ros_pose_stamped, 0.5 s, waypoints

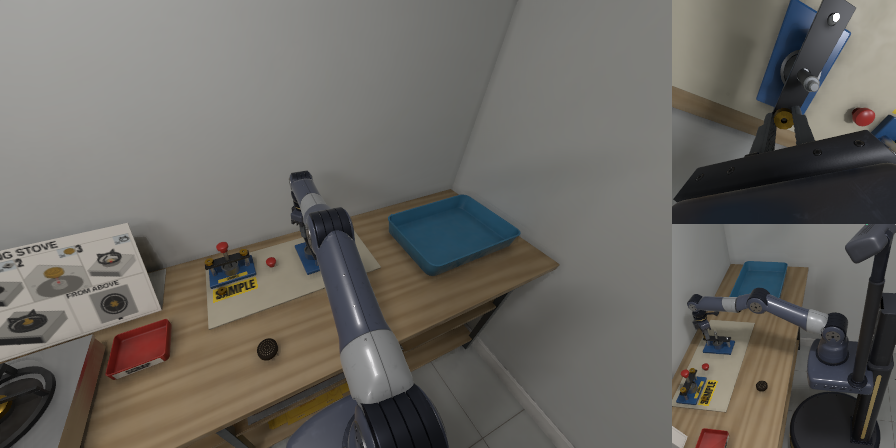R 740 -61 97, 0 0 -100, -67 74 0, 25. Base. Camera 20 120 759, 70 -30 -65, -39 -92 0
pose: {position: {x: 0.7399, y: -0.0612, z: 0.0971}, orientation: {x: 0.358, y: -0.934, z: -0.001, w: 0.001}}
gripper: {position: 0.0251}
base: {forward: 0.0000, left: 0.0000, turn_left: 0.000}

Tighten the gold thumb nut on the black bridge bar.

pose: {position: {x: 0.7403, y: -0.0601, z: 0.0974}, orientation: {x: 0.471, y: -0.882, z: -0.001, w: 0.002}}
gripper: {position: 0.0401}
base: {forward: 0.0001, left: 0.0001, turn_left: 0.000}
